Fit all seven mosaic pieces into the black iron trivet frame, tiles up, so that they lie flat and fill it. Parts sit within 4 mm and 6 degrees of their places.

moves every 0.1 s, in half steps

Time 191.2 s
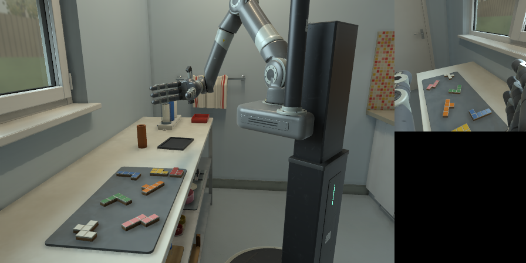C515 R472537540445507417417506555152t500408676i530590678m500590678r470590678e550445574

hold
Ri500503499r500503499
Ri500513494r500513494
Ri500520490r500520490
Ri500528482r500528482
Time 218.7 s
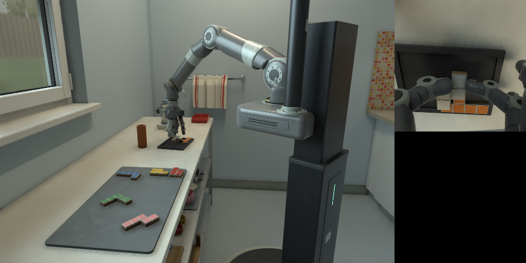C515 R464609637498600499528501596016t500478659i530596676m500517661r470595676e522479583

R502510501
R500510500
R501508502
R504506505
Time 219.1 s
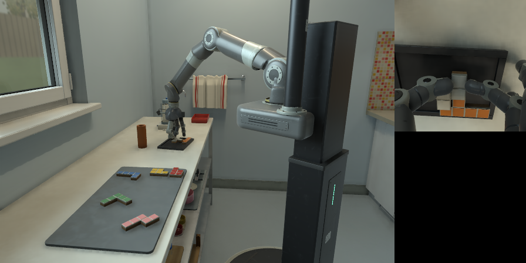C515 R464611637497600498528502596016t500478659i530596676m500517661r470595676e522481584

R503506503
R500510500
R500508500
R500504500
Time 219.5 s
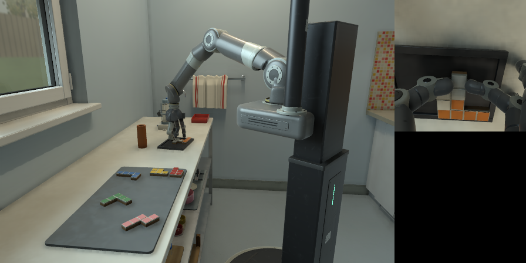C515 R464613638497600498528502596016t500478659i530596676m500517661r470595676e522482585

hold
hold
Rt500505497m500492496
Rt500499500m500499500
Rt500498500m500501500
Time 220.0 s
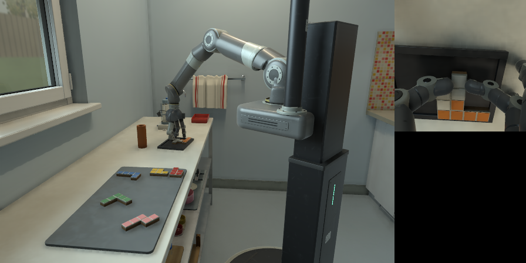C515 R464613638497600499528502596016t500478659i530596676m500517661r470595676e522482585

Rt500497500m500503500
Rt500496500m500505500
Rt500498500i500514492m500505500r500514493
Rt500500499i500518489m500503499r500520489
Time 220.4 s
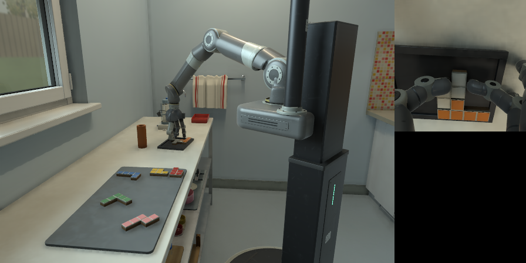C515 R464613638497600499528502596023t500474659i530598675m500521661r470597675e522482585

Ri500519488r500522486
Ri500517488r500515489
Rt500501500i500512491r500511491
Ri500508494r500507494
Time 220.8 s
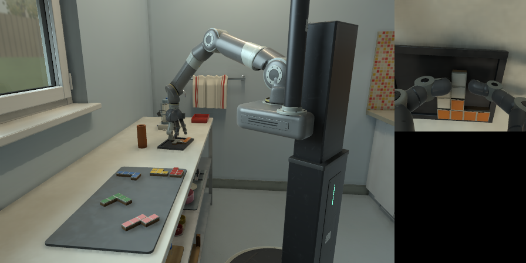C515 R464613638497600499528502596024t500475658i530620661m500522660r470620661e522482585

Ri500504497r500505496
Ri500502498
R501490498501500502500t500492500m500509500
R502472493503500503500t500487501m500513501
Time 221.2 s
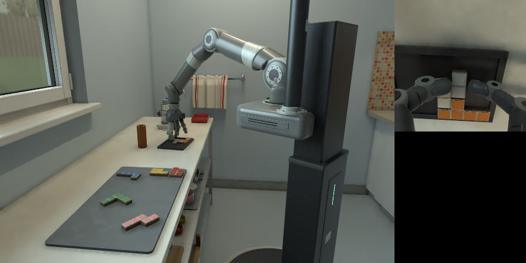C515 R465612638497600499528502596025t500475658i530622659m500523660r470625657e522481585

R503458480510500507500i500504496
R506458461519500515500i500505496
R508464441524498518500
R512468424522498519500
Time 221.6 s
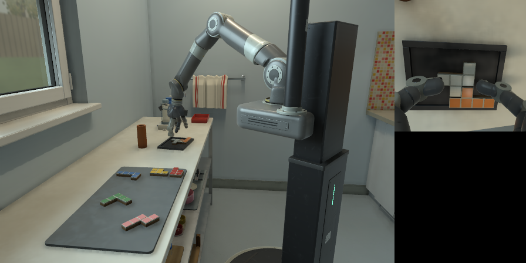C515 R466603630486598511528493596048t500463658i530624658m500534661r470625657e526464576

R512474411519498517500i500501499
R512480405515498515500
R511484401507498510500
R512488403502496506500
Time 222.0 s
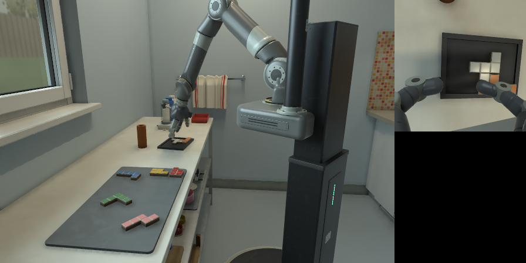C515 R468598609475594522528486595049t500463659i530625657m500535661r470625657e526449561

R512492403499496504500
R509494402494496502500
R509494402494496500500
R511496401494496500500
